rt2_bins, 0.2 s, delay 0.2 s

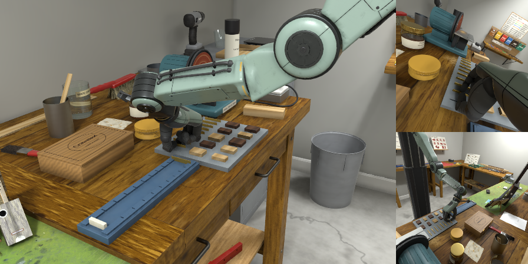R 719 -69 10, 20 -13 -97, -9 -99 11, 0, tips 23 45 128, 25 68 131, 8 52 90, -13 48 80. Base. Camera 151 649 463, 52 -75 -41, -83 -56 -2

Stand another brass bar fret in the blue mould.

0 128 128 128 128 128 128 255 128 128 128 128 128 128 128 128 128 128 128 128 128 128 128
